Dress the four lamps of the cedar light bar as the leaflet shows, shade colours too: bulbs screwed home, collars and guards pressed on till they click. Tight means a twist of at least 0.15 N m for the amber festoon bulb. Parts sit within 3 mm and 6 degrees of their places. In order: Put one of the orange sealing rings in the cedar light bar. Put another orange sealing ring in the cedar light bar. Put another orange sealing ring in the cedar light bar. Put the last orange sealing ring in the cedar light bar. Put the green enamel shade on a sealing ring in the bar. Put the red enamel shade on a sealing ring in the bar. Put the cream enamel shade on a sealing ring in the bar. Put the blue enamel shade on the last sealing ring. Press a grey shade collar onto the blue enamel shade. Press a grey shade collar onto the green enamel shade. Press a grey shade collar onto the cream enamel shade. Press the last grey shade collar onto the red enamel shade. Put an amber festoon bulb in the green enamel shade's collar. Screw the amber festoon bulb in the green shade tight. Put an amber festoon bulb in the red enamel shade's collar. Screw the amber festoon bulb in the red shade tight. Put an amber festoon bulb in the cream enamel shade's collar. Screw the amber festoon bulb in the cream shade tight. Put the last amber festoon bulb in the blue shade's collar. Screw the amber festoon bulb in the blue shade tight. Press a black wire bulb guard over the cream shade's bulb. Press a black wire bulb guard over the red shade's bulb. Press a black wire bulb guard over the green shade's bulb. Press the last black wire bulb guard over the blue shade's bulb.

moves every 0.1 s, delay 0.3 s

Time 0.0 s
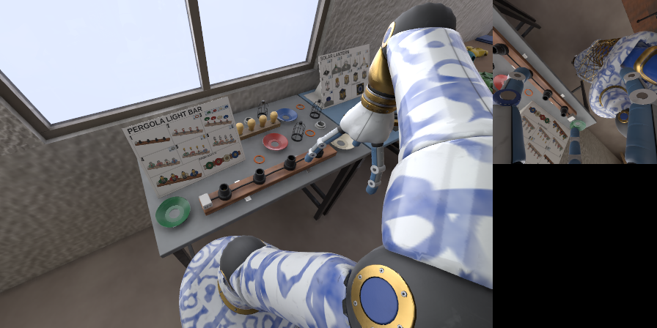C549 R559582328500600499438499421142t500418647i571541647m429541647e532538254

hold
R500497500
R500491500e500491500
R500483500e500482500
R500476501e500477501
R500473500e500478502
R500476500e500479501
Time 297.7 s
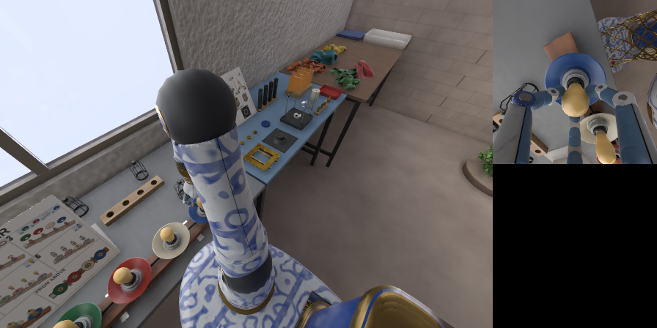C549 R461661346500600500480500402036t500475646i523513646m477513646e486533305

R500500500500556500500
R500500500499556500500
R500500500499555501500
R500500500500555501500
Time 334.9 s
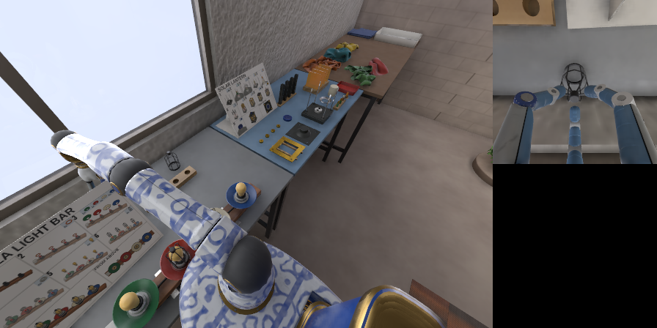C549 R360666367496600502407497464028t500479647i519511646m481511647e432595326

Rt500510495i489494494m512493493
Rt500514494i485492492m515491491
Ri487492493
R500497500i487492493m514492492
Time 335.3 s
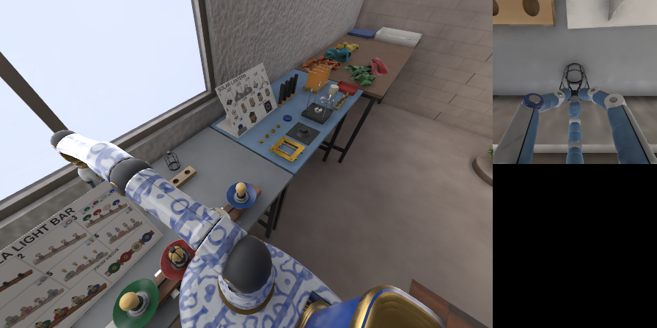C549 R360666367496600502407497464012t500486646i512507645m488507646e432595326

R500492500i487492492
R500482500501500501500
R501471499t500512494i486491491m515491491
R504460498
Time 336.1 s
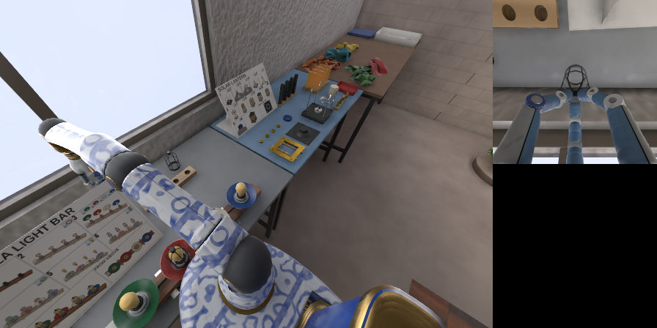C549 R361648367495600503407496464010t500487646i511507645m489507645e435584324

R524440490
R524440488
R523441487
R522444486
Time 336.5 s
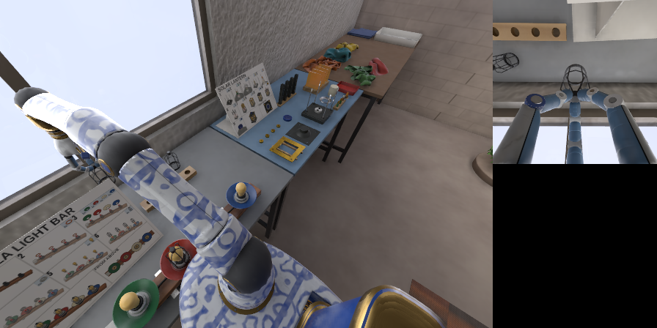C549 R370622363495600503407496464010t500487646i511507645m489507646e443566321

R520449485
R521460482
R525474477
R530488469
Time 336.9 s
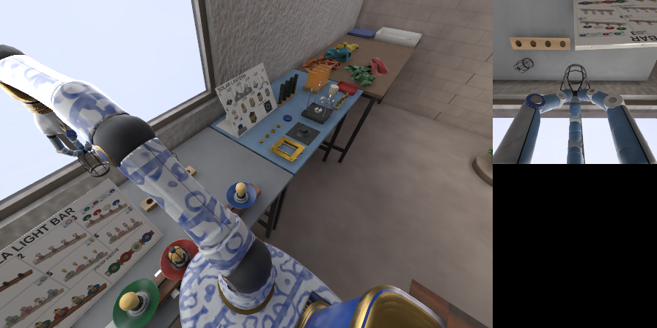C549 R379598357495600503407496464010t500487646i511507645m489507646e451555316

R534498459
R534506451
R531514446
R526519445499499499500
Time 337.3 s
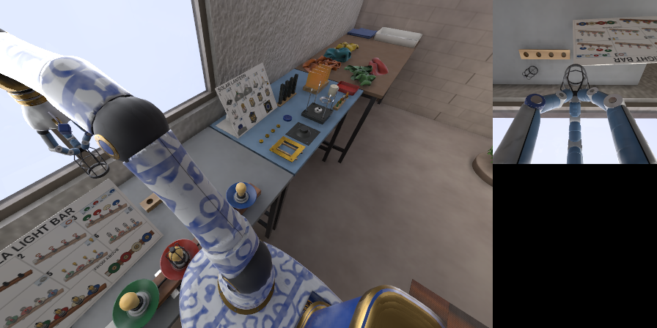C549 R391592344495600503407497464010t500487646i511507645m489507646e466540306

R522521444
R520522443
R519522442
R519521442
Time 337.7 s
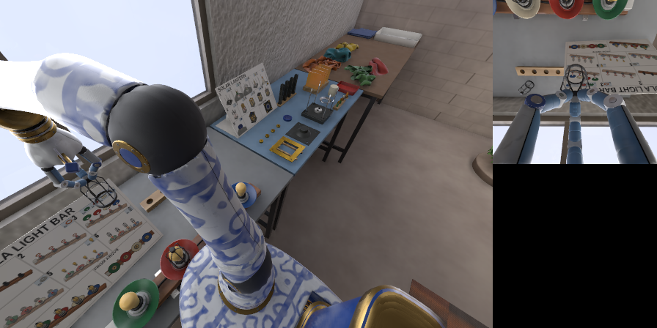C549 R403600321495600503407497463010t500487646i511507645m489507646e483531292

R519521442499499500500
R520521443
R521521444
R521521450
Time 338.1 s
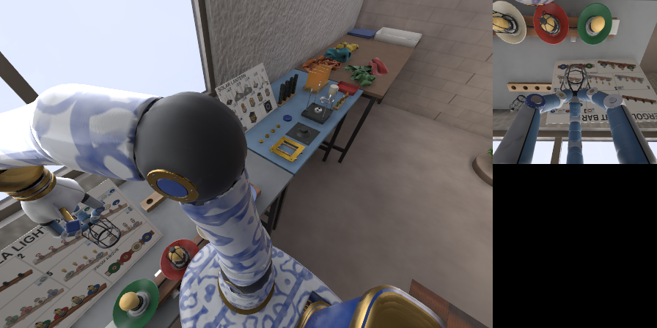C549 R411609296495600503407497462010t500487646i511507645m489507646e493528283

R520520459
R515519471
R509518483t500513493m516492490
R504514492
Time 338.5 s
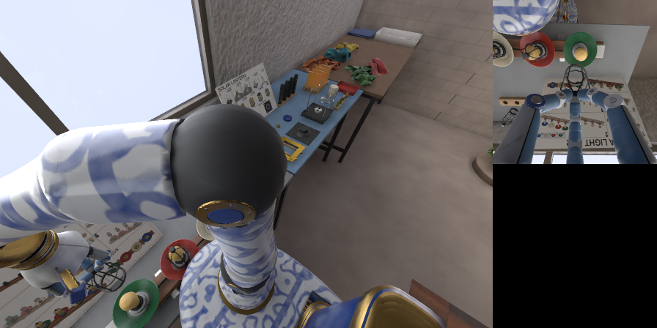C549 R421618275495600504407497462010t500487646i511507645m489507646e500528279

R502508497
hold
hold
hold
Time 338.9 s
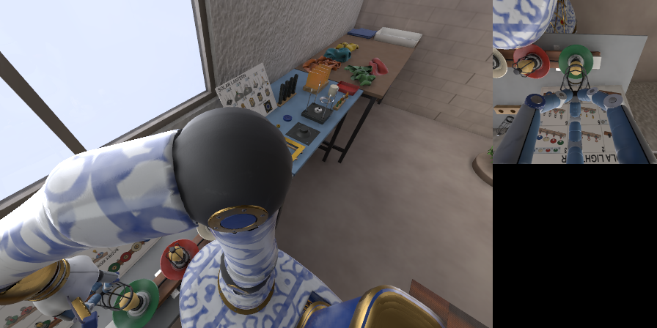C549 R423624270496600503407497462010t500487646i511507645m489507646e499528278

hold
R500500500
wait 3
R499503498500500499500
R499508495501500498500
R499515496
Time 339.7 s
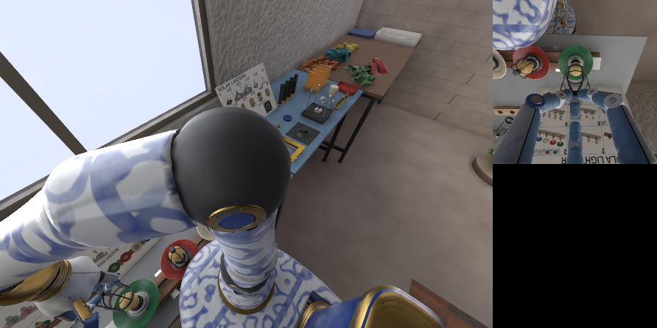C549 R423625270496600503407497462010t500487646i511507645m489507646e499528278

R500521499
R501526500
R500529500
R499529500
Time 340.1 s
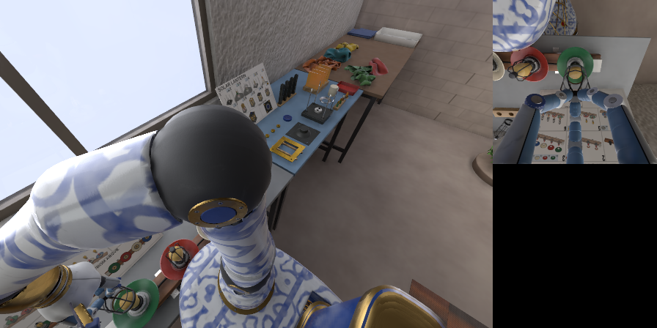C549 R423631269498600504407499462010t500487646i511507645m489507646e494528280

R500528500
R500523500500500500500
R500518500
R500510500
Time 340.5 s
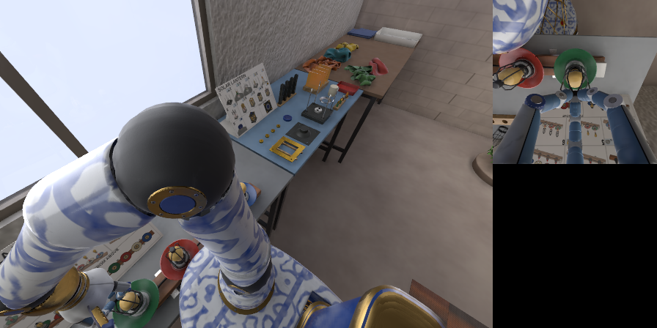C549 R423643269498600504407500462010t500487646i511507645m489507646e486529282

hold
hold
hold
R500502500t500515491i481490488m518489488
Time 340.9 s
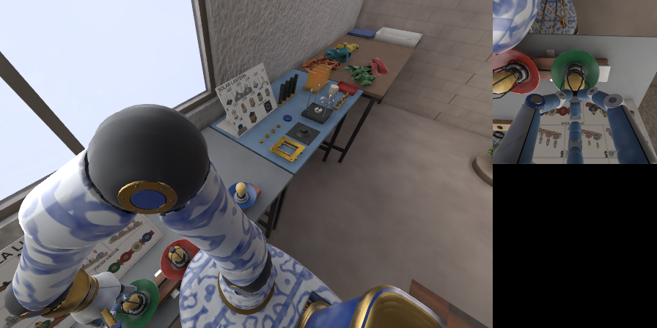C549 R423648269498600504407500462010t500487646i512507645m489507646e482530283

R500506500t500519489i477488484m522487484
R500509500i476487483m523486483
R500510500t500519489
R500509500i477487484m523487484
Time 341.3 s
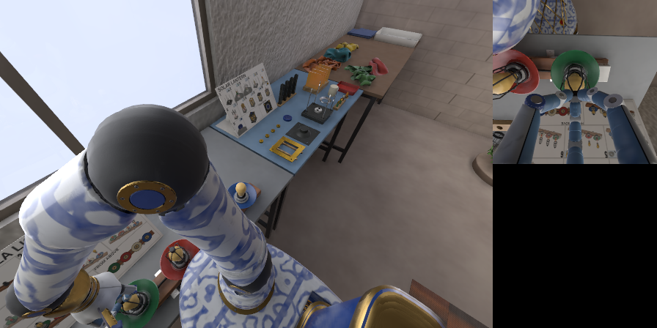C549 R423650269498600504407500462009t500488645i511507645m489507646e481531283

Ri478486484m524486483
R501504499
R501501499
R501499499
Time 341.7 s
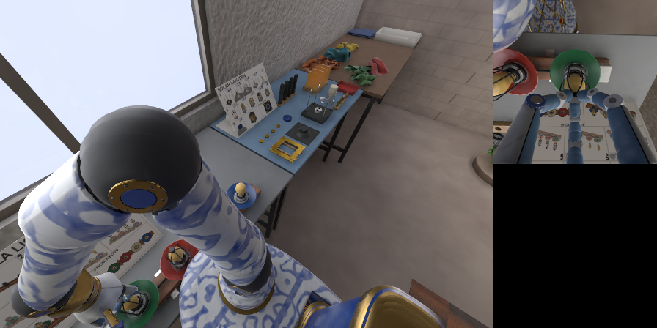C549 R422651269497600504407499462009t500488645i510507644m489506645e479531283

R501497499
hold
hold
Rt500515492i483490489m519489488
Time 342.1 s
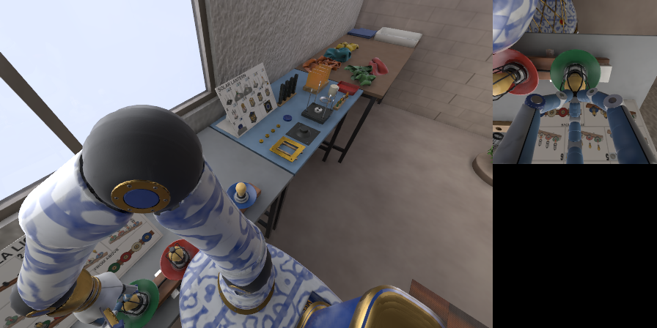C549 R423650269498600504407500463009t500488645i510507645m489507646e481531283

R501499498t500505498i494496497m507496497
Rt500499500i501500500m499500500
Rt500499500i501500500m499501500
R500498499t500498499i502501499m499501499
R500497500t500498499i502501499m499501499
R500493500t500494500i506503500m497502499
R501489502t500490501i509505502m492505500
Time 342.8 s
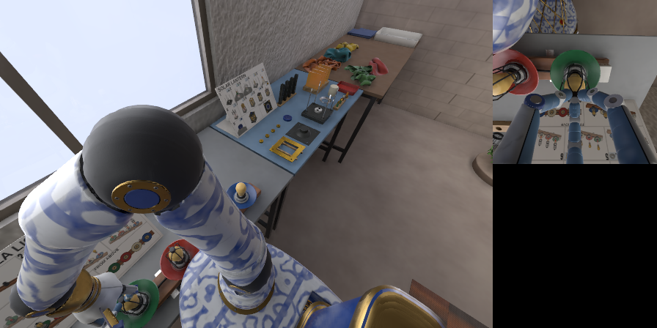C549 R423650269498600504407500462014t500486646i511507645m486508647e480531283

R500483509t500491501
R498480518i506503502
R497486531
R496494543t500499500
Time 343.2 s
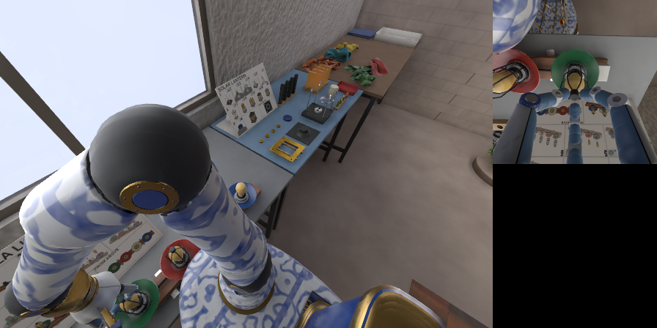C549 R423646269498600504407499462027t500478646i518511645m481511646e485530283

R495501552
R495504555
R495505558
R495505561i501500500
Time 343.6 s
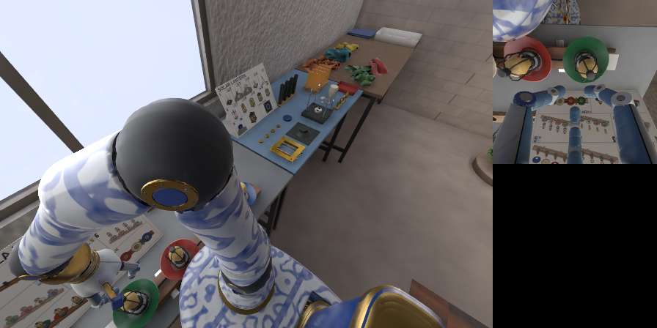C549 R421642284498600503407499462035t500475646i522513647m477513646e487529285

R495506563500500499500
R494506564
R494506565
R494505565
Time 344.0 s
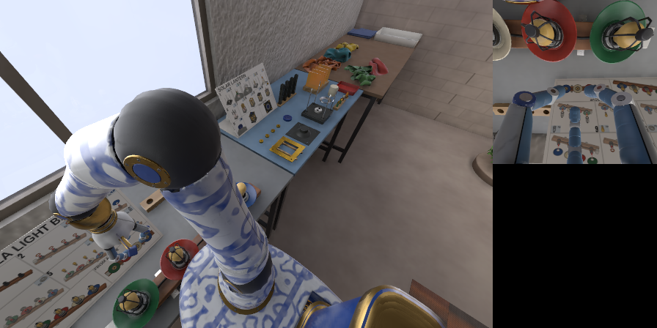C549 R419644309498600502407499462036t500475646i522513647m477513646e481531293

R494505565501500500500
R494506565
R494506565501500500500
R494506564
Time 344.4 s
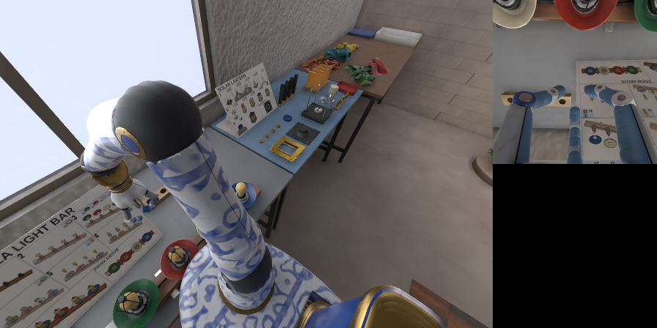C549 R416646336499600501407499462036t500474646i522513647m477513646e474536306

R494506565500500500500
R494506565
R494506565501499500500
R494506564
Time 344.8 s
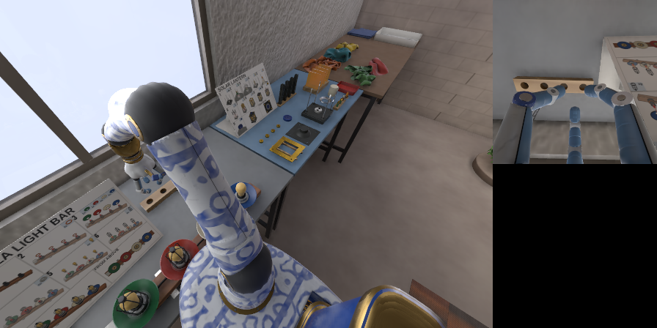C549 R414648364499600500408500462036t500474646i522513647m477513646e468546322

R493507563501500500500
R493507561
R494508555
R495510544
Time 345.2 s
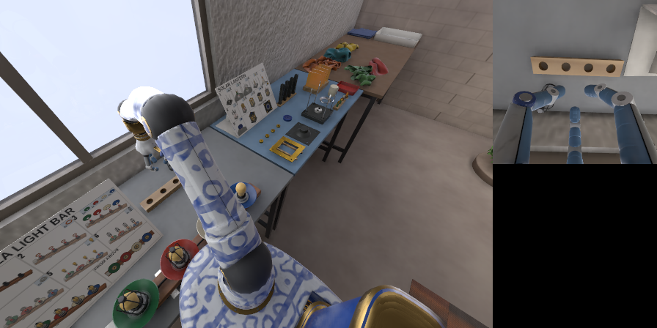C549 R411651391500600499408500461036t500474646i522513647m477513646e463563338

R496513529
R497515516
R498511507
R499505503
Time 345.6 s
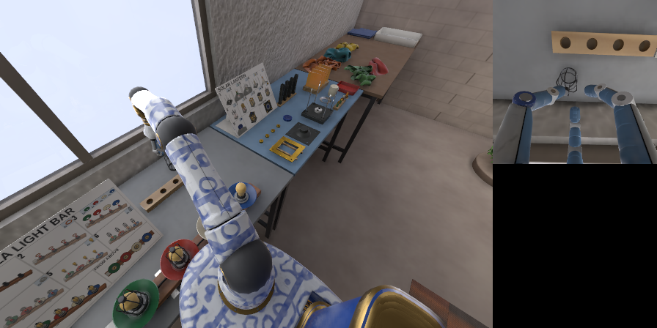C549 R410654412500600499408500461036t500474646i522513647m477513646e458586349

hold
hold
hold
hold
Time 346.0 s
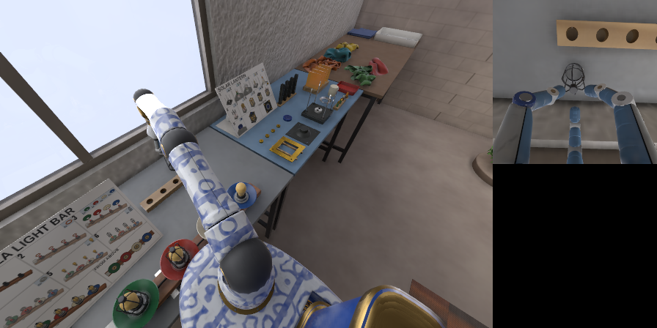C549 R409658415500600500408500461036t500474646i522513647m477513646e457591350

hold
R499500500
hold
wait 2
R501504500
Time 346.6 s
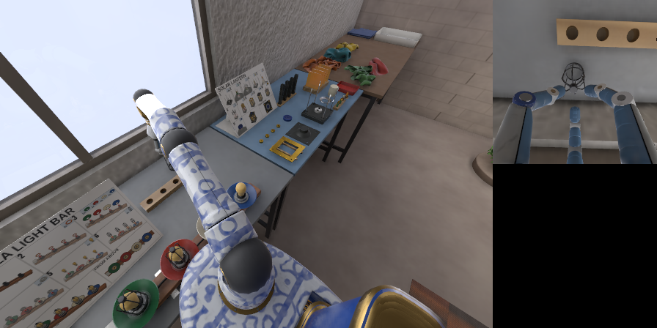C549 R409658415500600500408500461036t500474646i522513647m477513646e457591350

R501508500500500499500
R501510500
R500510500
R500511500
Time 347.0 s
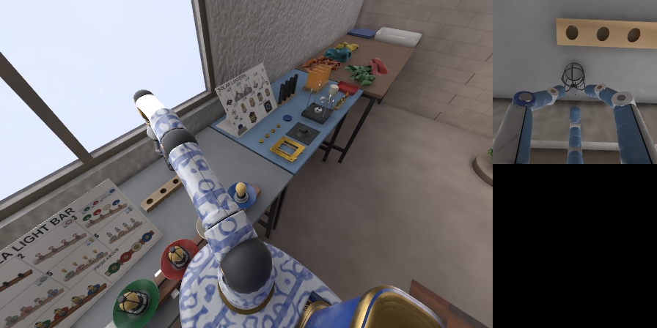C549 R409660415500600500408500461036t500474646i522513647m477513646e457592350

R500512500
R500508500
hold
hold
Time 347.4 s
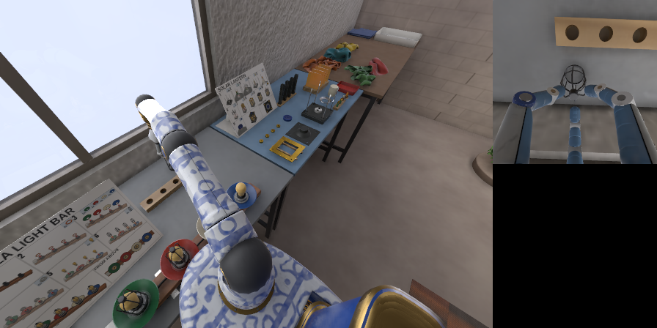C549 R409665415501600500408501461036t500474646i522513647m477513646e457593350

Rt500502500i497499500m502499500
Rt500508500i492496500m506496500
Rt500511500i489494500m510494500
Rt500511500i490494500m510494500
Rt500504500i495497499m506497500
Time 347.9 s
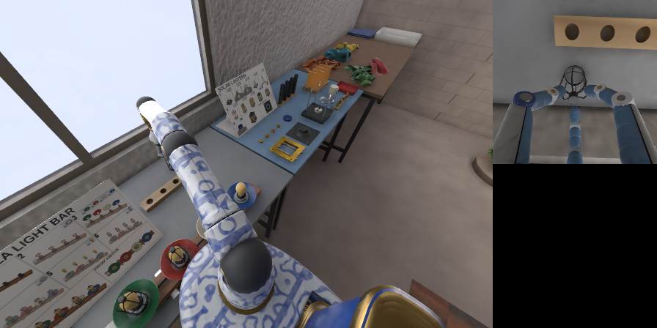C549 R409666415500600500408501461032t500477646i520512647m479512646e457593350

Rt500504500i497498499m504498500
Rt500503499i496498498m504498498
Rt500508496i490494494m510494494
Rt500513493i484490490m516490490
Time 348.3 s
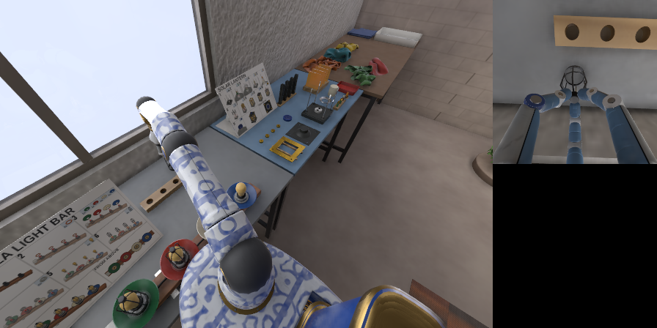C549 R409666415500600500408500461014t500485647i512507646m486508647e457593350

Rt500511494i486492491m514491491
R500499500t500508496i489494494m511493494
R500494500
R502488499
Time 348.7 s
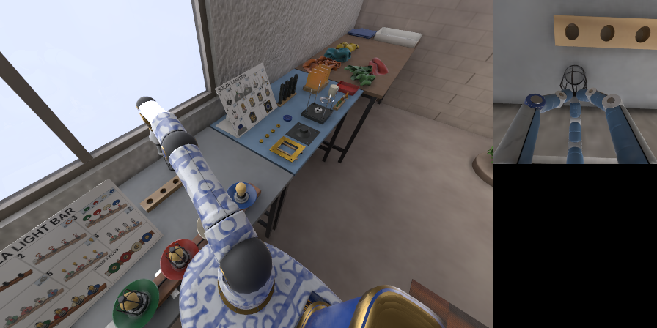C549 R409666415500600500408500461010t500487646i510505645m488508646e457593350

R507479496
R514472492
R527469484t500509495i489494494m511492493
R539471476499500500500t500511495i487493493m513491492
